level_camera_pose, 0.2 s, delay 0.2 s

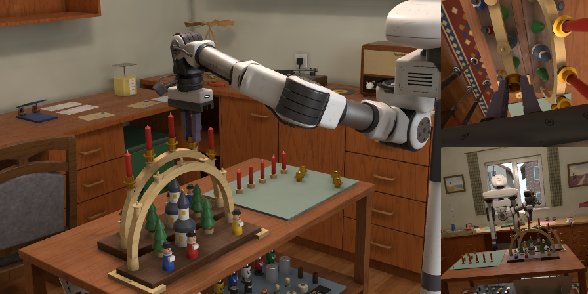R -82 413 1518, 1 100 0, -76 0 66, 20. Base. Camera 706, -1 28 96, 100 3 0
R479603630501600500424500566020 B500500500

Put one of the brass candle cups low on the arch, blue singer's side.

R463602609501600500424500566000
